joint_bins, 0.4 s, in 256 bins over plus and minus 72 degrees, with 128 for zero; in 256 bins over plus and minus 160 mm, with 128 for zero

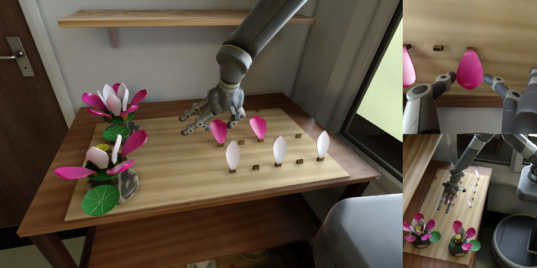R joints -2 43 24 106 -59 27 -38, 640 204 70, 30 5 -95, -9 100 2, 60, tips 0 -43 176, 30 125 157, 0 40 178, -30 124 157. Torso joints 765. Camera -1 347 488, 81 -10 -57, -11 -99 2

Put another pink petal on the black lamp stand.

129 127 129 128 128 129 127 71 128 131 127 128 122 134 128 124 127 128 121 134 128
